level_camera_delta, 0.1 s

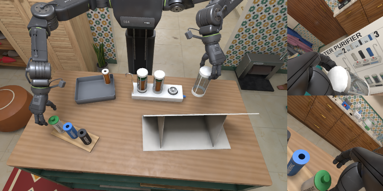R -397 626 349, 0 100 1, -24 1 -97, 62, tips 13 2 105, 19 77 106, 5 75 106, -8 33 56, -18 33 50. L 261 467 465, 0 100 0, -40 0 92, 49, tips 13 -8 105, 20 -70 105, 5 -70 105, -8 -36 47, -18 -35 43. Base. Camera 775, 1 80 59, 100 -2 0

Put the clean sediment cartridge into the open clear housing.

R500541500500500500494t500503500i501497500m500495500l500500500 L500500500500500500485t502467492i498517498m500517495r500500500l500500500 B500500500
